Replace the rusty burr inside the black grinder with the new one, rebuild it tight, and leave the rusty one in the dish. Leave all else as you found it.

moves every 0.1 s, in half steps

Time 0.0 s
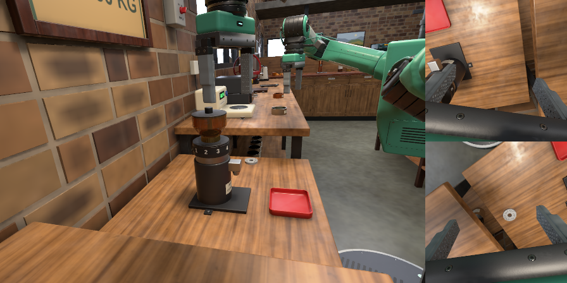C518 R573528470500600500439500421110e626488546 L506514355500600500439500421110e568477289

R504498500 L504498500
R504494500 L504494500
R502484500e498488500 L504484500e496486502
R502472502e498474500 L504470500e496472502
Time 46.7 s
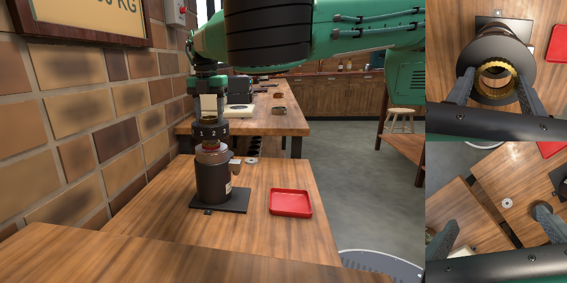C518 R573493470501600500439500421110e626453546 L494538418500600500593500464058e517489328

L529440448500520502500
L543466424500522500500
L549492415500522500500
L549516415498524500500
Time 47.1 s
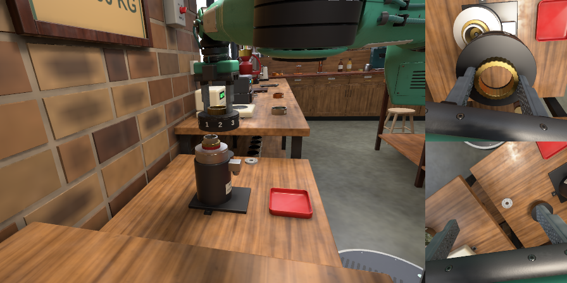C518 R573493470501600500439500421110e626453546 L502531403499600501586501450058e526486313

L547532419498524500500
L545546422500522498500
L541556426500522498500
L539564432498524500500
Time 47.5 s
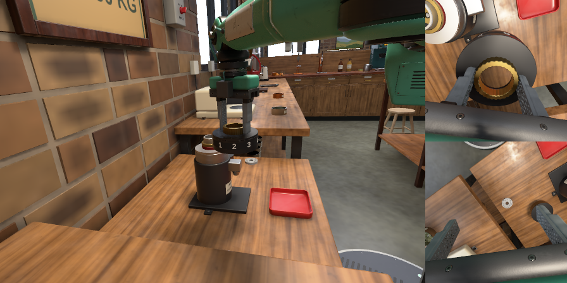C518 R573493470501600500439500421110e626453546 L511541385500600500576500435058e540484297

L535570440500522500500
L531578448500522500500
L526582456500524500500
L522586464500522500500
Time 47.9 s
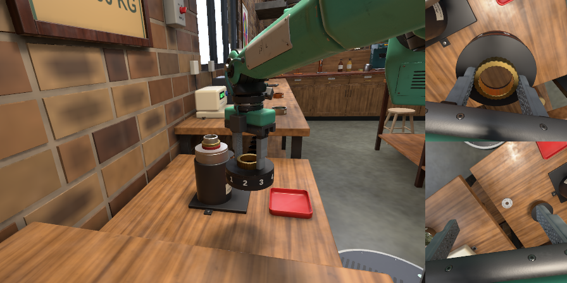C518 R573493470500600500439500421110e626453546 L517559373500600500563500422058e549480290

L518592470500522500500
L514594478500522500500
L512594484500522500500
L510584490500520500500
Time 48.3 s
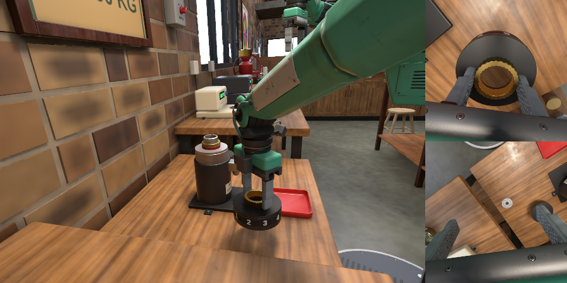C518 R573493470501600500439500421110e626453546 L520580367500600500549500413058e548482291

L508574496500518502500
L504556498500510502500
L502540500
L502526500
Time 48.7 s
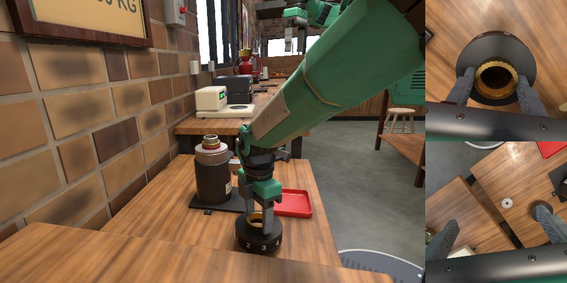C518 R573493470501600500439500421110e626453546 L521595367500600500541500409058e543486294

L502514502500500500500
hold
hold
hold
